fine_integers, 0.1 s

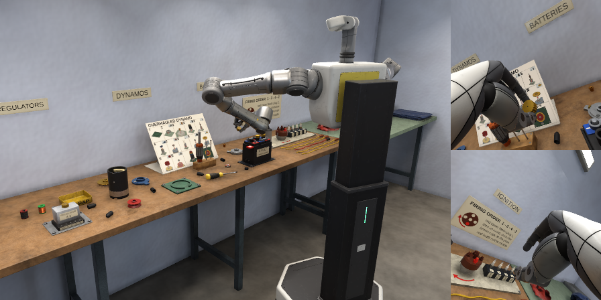R 586 -276 1092, 70 -5 -72, 71 -5 70, 18, tips 15 26 134, 16 75 135, 7 46 79, -11 43 71. L 546 300 1031, 54 10 -84, -72 -47 -52, 9, tips 16 -33 134, 17 -68 135, 7 -49 68, -11 -47 60. Base. Camera -1278 1157 1538, 88 -37 -30, -39 -92 1
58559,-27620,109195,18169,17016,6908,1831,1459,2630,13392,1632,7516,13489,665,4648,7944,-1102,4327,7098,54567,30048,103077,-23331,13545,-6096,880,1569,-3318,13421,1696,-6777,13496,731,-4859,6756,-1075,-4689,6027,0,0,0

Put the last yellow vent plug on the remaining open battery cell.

58569,-27628,109190,18157,17018,6900,1804,1472,2670,13403,1612,7463,13480,653,4671,7981,-1101,4340,7060,55337,26213,101604,-24935,14496,-3839,0,1572,-5339,12719,2034,-4741,12726,728,-4817,6809,-1073,-4615,6061,-1,-17,-2
